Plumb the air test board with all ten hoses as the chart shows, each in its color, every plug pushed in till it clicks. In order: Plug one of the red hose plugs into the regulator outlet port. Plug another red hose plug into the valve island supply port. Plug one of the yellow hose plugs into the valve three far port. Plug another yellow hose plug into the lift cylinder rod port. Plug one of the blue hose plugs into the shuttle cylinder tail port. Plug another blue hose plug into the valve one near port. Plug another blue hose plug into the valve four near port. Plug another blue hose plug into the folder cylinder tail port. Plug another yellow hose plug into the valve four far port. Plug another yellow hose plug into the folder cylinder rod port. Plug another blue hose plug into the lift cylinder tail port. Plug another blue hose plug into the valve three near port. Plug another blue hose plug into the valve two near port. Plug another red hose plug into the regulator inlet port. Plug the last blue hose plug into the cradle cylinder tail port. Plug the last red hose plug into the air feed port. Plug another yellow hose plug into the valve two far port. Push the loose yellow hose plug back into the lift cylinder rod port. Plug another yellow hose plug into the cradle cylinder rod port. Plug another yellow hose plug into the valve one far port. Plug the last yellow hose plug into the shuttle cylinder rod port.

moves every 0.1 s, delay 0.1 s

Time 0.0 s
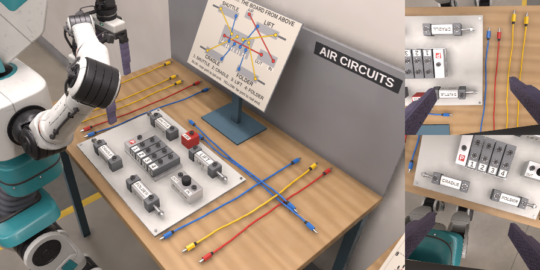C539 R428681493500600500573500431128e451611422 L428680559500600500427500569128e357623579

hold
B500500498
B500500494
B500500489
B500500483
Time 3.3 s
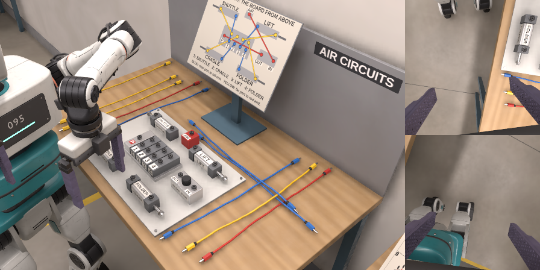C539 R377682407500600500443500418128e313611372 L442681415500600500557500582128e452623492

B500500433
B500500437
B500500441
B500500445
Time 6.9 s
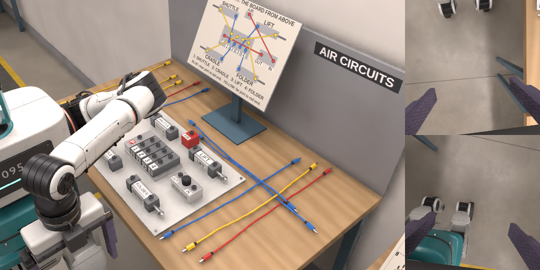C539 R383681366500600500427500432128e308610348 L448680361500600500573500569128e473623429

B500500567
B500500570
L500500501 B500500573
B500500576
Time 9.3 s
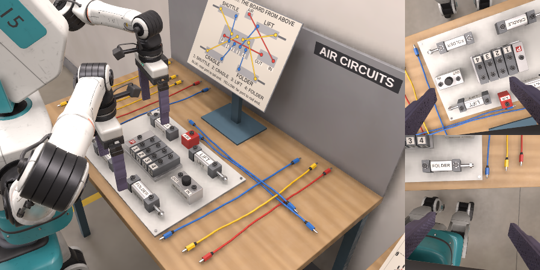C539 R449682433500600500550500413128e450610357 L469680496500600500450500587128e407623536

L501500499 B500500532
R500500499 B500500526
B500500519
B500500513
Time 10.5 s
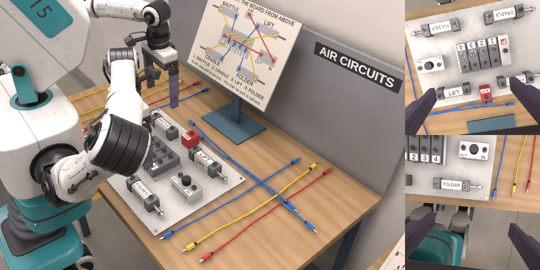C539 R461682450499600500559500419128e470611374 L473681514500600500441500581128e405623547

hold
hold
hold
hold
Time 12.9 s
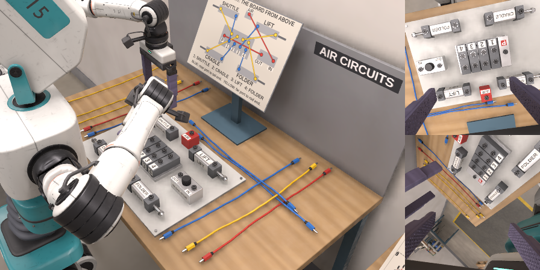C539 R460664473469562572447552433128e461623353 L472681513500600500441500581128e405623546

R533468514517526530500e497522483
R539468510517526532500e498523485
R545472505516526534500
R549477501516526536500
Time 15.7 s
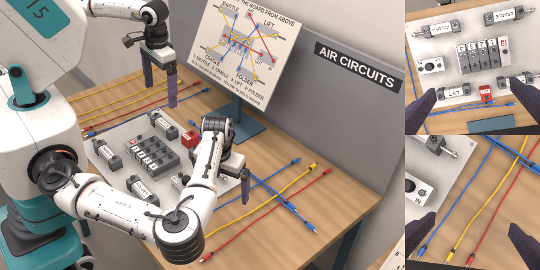C539 R518720448508599511586499449128e494659367 L472680513500600500441500581128e405622546

R484488486488516512500e505485514
R485488487489514510500e503486511
R487488489491512508500e502488510
R490490491492509506500e502490509
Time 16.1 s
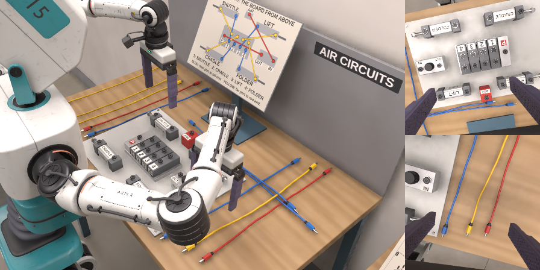C539 R511714442491599495571503430128e496652373 L472681513500600500441500581128e405622546

R492491492493507504500e501492506
R494493495495505503500e501495505
R496496497497503502500e500497502
hold
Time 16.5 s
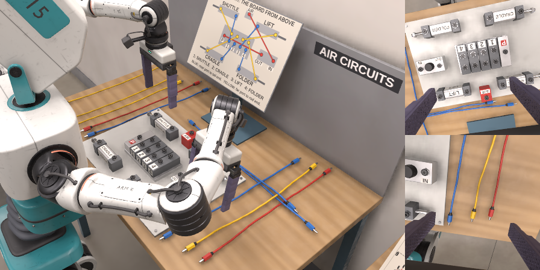C539 R508711439485598487564500423128e497649376 L472681513500600500441500581128e405622546

hold
R500500500
hold
L500500498499499500500
L500501494496497499500
L501501490493495499500
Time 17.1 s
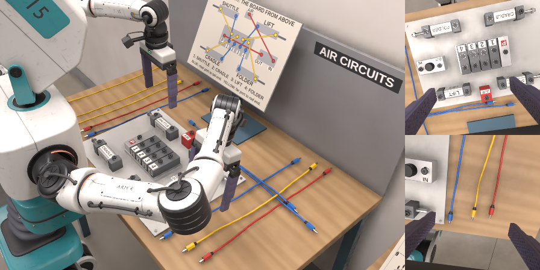C539 R508710439484598487563500423128e497648376 L472680513500600500441501580128e405622546

L501501488491493499500e496501506
L501500484489491499500e494499506
L501498480486489499500e492499507
L502496477483486499500e491500509
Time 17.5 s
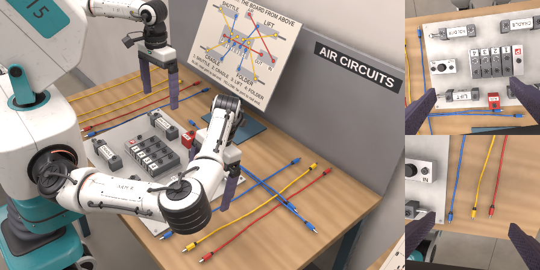C539 R508710439484598487563500423128e497648376 L472681507503599487433512573128e403623549

L503492474481483500500e489501511
L504488472478481501500e489501511
L506483472475479502500e487501512
L508477474473476504500e485502513
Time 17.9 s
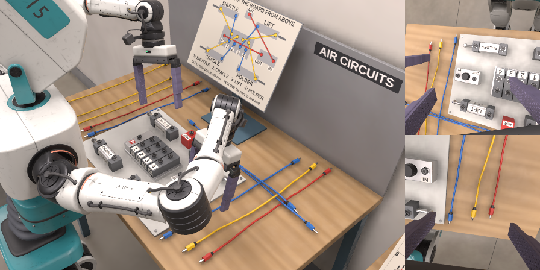C539 R508710439484598487563500423128e497648376 L474678496509591460417529548128e399623553

L511471476470473507500e484503514
L515466481467471509500e483503515
L519461488465469511500e481504515
L522456498463467514500e480505515
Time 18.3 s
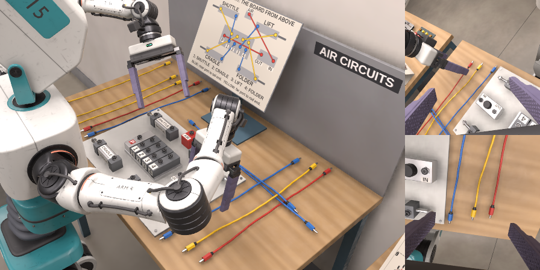C539 R508710439484598487563500423128e497648376 L478665485524568431405530496128e392623558

L525455510460466517500e479506515
L528456523457465519500e478507515
L530461538455465521500e477508515
L530468552453464523500e476508514
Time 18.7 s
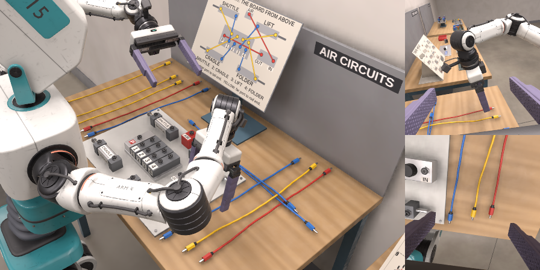C539 R508710439484598487563500423128e497648376 L489646489552531421420486442128e383625565

L527479565451464525500e475509514
L522494576449464527500e474510513
L515511583447464528500e474511512
L504529586446463528500
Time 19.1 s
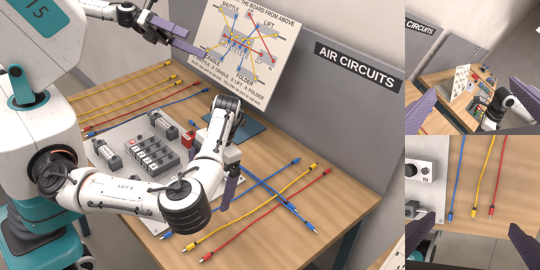C539 R508710439484598487563500423128e497648376 L501637517584507446474418449128e372629571

L492547583446463529500
L479563576445464530500
L466575564446464530500
L452584548448464531500
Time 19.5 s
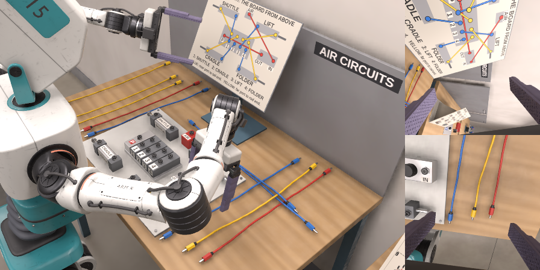C539 R508710439484598487563500423128e497648376 L498656553597522489524408530128e360634575

L440588531450464532500
L431584517454464532500
L429572507462467532500
L432556505471471530500
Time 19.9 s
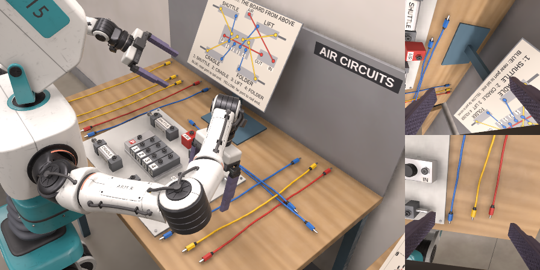C539 R508710439484598487563500423128e497648376 L473694569577564505517471594128e348641577

L437539507480475527500
L443525511486479525500
L447516513490482523500e496504500
L450509512492485522500e497506501
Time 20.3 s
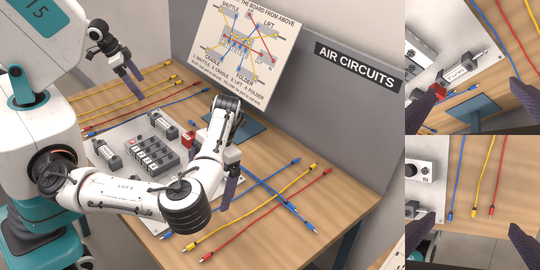C539 R508710439484598487563500423128e497648376 L445713572543590502482507598128e342644577

L452504510494486521500
L455500507495487519500
L459498504495489517500
L462496502495491516500
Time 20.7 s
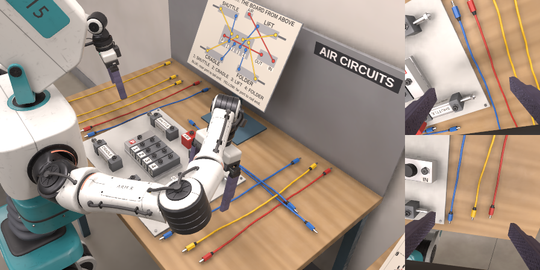C539 R508710439484598487563500423128e497648376 L423715575514599497458508590128e339646577

L466494502495492515500e499504501
L470493501496493513500
L473493500497494511500
L477493499497495510500
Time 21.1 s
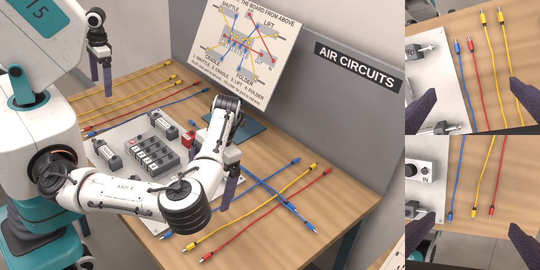C539 R508710439484598487563500423128e497648376 L407713575492599489445505583128e337648577

L482494499497496508500
L486495500498497506500
L490497499499498505500
L494498499
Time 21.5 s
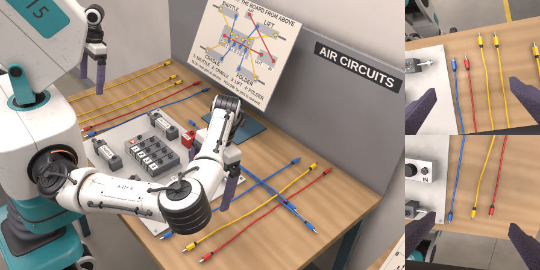C539 R508710439484598487563500423128e497648376 L399711575482597485439501579128e336648577

hold
hold
L497509495495500506460
L494518490491500511460
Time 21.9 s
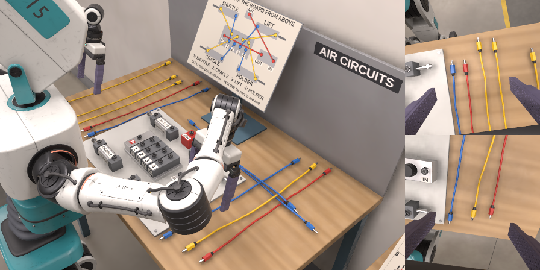C539 R508710439484598487563500423128e497648376 L397710574480597484439500579128e336648577

L494522489490500513460
L494523489490500513460
L494523489490500513460
L494523490490500512500
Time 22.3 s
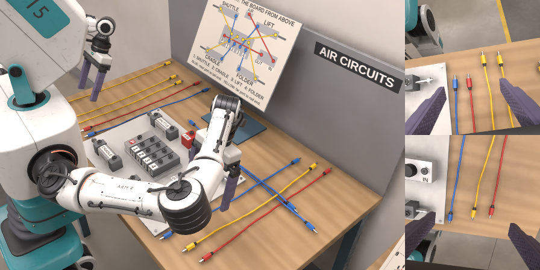C539 R508710439484598487563500423128e497648376 L394719570462588471439500579088e347648579

L494523490490500512500
L494523489490500512500
L494523488490500512500
L494524489491500511500
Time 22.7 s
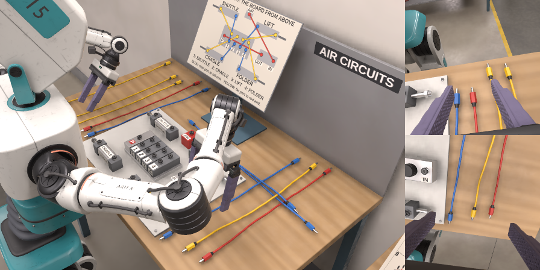C539 R508710439484598487563500423128e497648376 L392729565446573458439500579065e359653581

L496527493495500507497e520515500
L498527497e513512500
L499516500e505505500
L500505501e501500500
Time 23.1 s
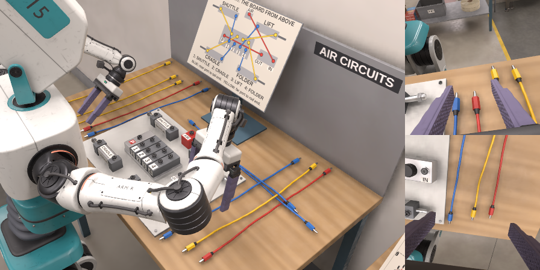C539 R508710439484598487563500423128e497648376 L390741562438562452439500579065e368660581

Le500499500
L500500500500500500500
hold
hold
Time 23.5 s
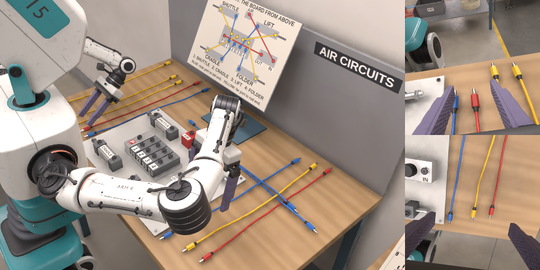C539 R508710439484598487563500423128e497648376 L390742562438562452439500579062e369661581

L501509501500499500460
L501517501
L501518501e501512500
Re500500500 L501516501e499514501
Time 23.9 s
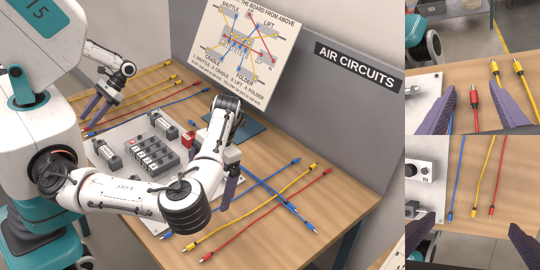C539 R508710439484598487563500423128e497648376 L390747562439562451438500578048e370663581

L500514500
L500512500
L500507500
L500502500
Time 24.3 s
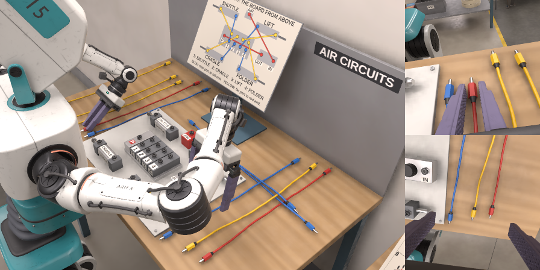C539 R508710439484598487563500423128e497648376 L390752562439562451438500578022e371668581

hold
L500501500501500499478
hold
hold
hold
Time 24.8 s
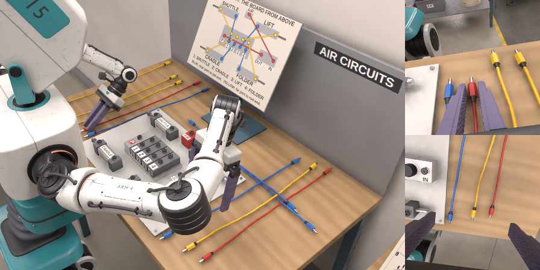C539 R508710439484598487563500423128e497648376 L390752562439563452438500578015e371668581

hold
R500500500
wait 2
L503488496500500498500
L509475491501501495500
L518475481504504490500
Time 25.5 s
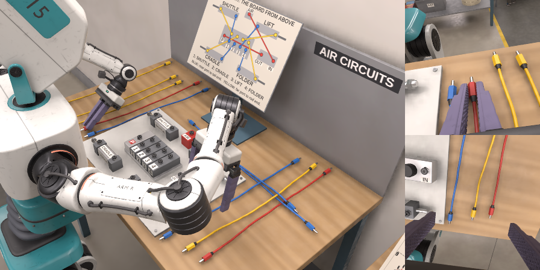C539 R508711439484598487563500423128e497648376 L391749561441565452438501579015e370667581

L526482472505505486500
L530485469505505484500e496484499
L531486469505505484500e500483498
L532487469505506483500e502486498
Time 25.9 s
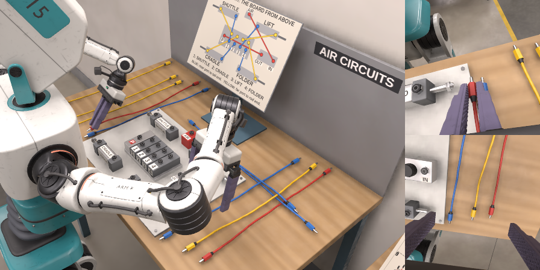C539 R508710439484598487563500423128e497648376 L403741549453580463446507584015e366659581

L532488470505506483500e505487497
L533488471505505483500e506487497
L533489472505505483500e510488496
L534489472505506483500e513488495
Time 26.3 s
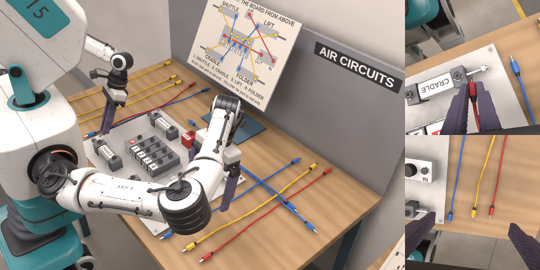C539 R508710439484598487563500423128e497648376 L417735536472592474456512589015e368653580

L534490472505506483500e515488494
L535490472505505483500e517488493
L535490473505505483500e518487492
L535490473505506483500e520488491
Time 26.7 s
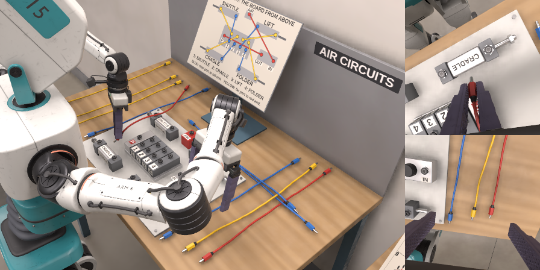C539 R508710439484598487563500423128e497648376 L432731524494598484467514593015e375647577

L536490473505506483500e521488489
L536491473505506483500e523488487
L536491473505506483500e524488485
L537491474505506483500
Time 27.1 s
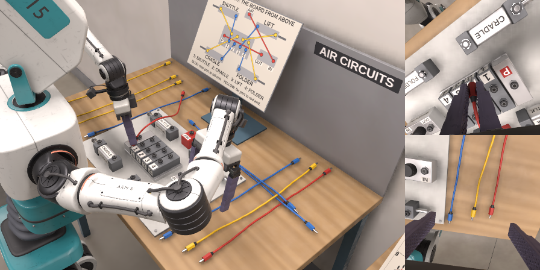C539 R508710439484598487563500423128e497648376 L448727512518598491480513597015e385641572

L538491473505506483500
L538491473506506483500
L538491473506506482500
L539491473505506482500e527495476
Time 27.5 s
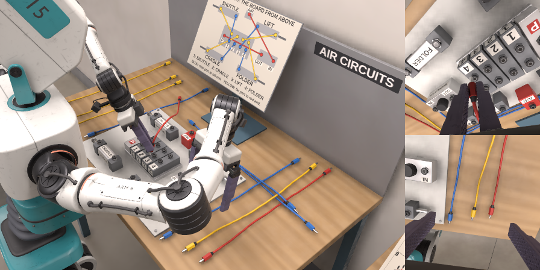C539 R508710439484598487563500423128e497648376 L464723499542591497491508599015e398637564

L539493473505505483500
L536500477505505485500
L532507482504504488500
L523516491502502493500
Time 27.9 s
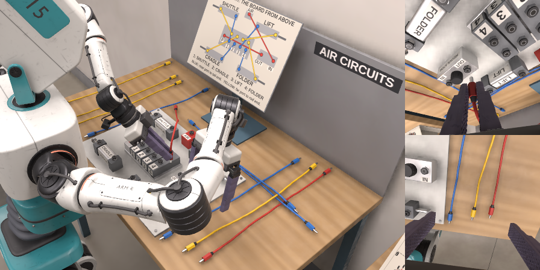C539 R508710439484598487563500423128e497648376 L481721488561579498501501600015e410637553

L514522498
L507516501e506509498
hold
hold
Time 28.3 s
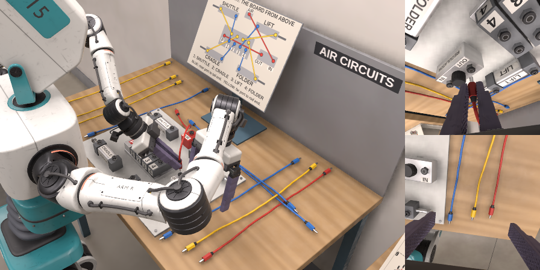C539 R508711439484598487563500423128e497648376 L486728486565576498502501600015e416644549

hold
hold
L500500501
L500502501
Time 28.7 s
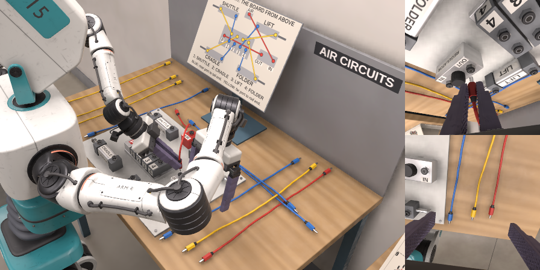C539 R508710439484598487563500423128e497648376 L486728486564576499502500600015e416643549

L500506502501500500500
L500509502
L500507501
L500506500
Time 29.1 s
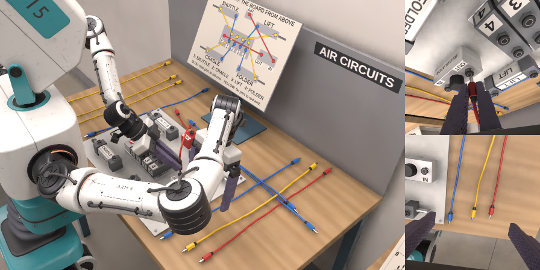C539 R508710439484598487563500423128e497648376 L486731487564576499502500600015e417645549

L500508500
L500508500
hold
L500507500
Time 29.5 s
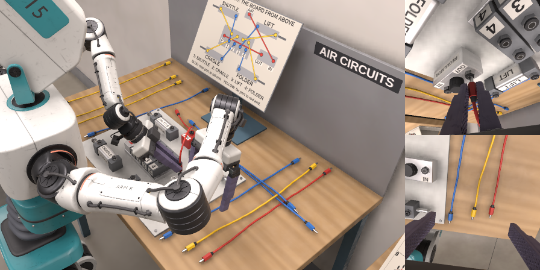C539 R508710439484598487563500423128e497648376 L486732487566575499502499600015e417647550

hold
hold
L499496499
L499487498
L501486499
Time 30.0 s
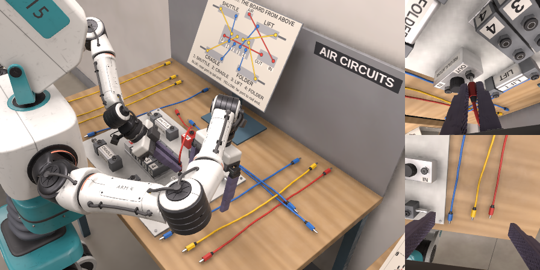C539 R508711439484598487563500423128e497648376 L486731487565576499502500600015e417646550

hold
L500499500
Le500497499
hold
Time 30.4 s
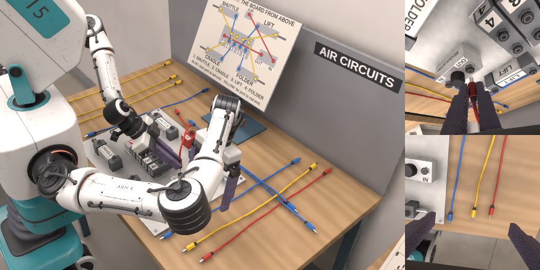C539 R508710439484598487563500423128e497648376 L486728487564576499502500600015e416644550

hold
hold
L501505500499500500500
L501509500
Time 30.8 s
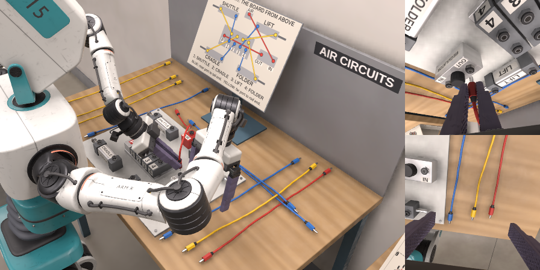C539 R508710439484598487563500423128e497648376 L486728486564576499502500600015e416643549

L501509501
L500507500
L500507500
L500508500
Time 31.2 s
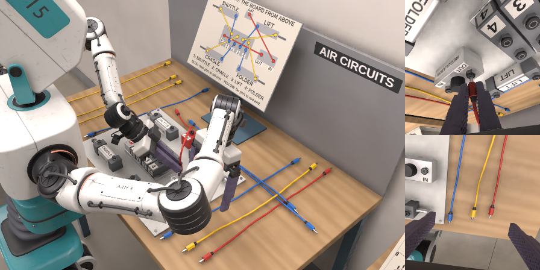C539 R508710439484598487563500423128e497648376 L486732487564576498502501600015e417646550

L500506500
hold
hold
L500508500
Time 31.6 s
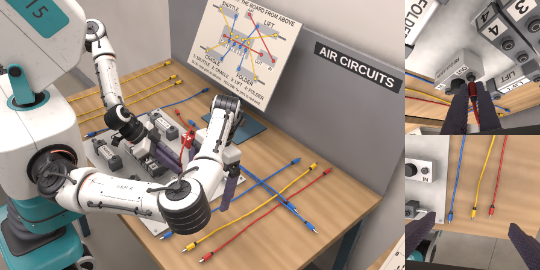C539 R508710439484598487563500423128e497648376 L486733486565576498502501600015e418648550

L501514500500500502500
L501515500500500503500e504504496
L500516501500500504500
L500516501
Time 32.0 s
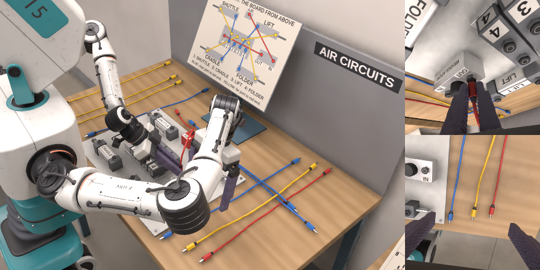C539 R507710439484598487563500423128e497648376 L487735486565576498502501600015e418649549

hold
L500508501
L500505501500500502500
L499502501500500500500
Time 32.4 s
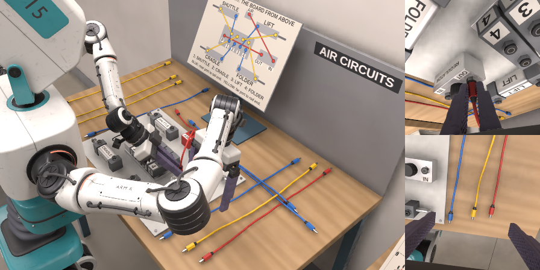C539 R508710439484598487563500423128e497648376 L487736486564577498502501600015e418649549

L499499501
hold
hold
L499499500501500500510
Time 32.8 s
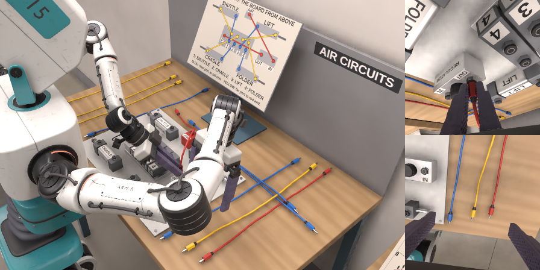C539 R508710439484598487563500423128e497648376 L487736486564577498502501600015e418649549

L499499500501500500509
hold
hold
hold
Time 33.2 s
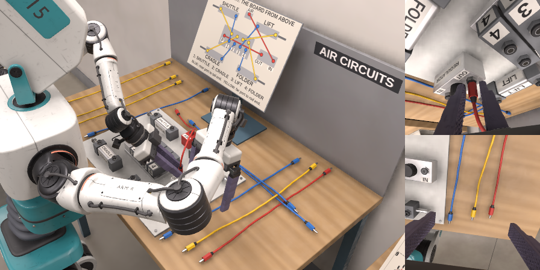C539 R508710439484598487563500423128e497648376 L486736486564576499502500600025e418649549

hold
L499498500
L492487501
L483475502500500501504
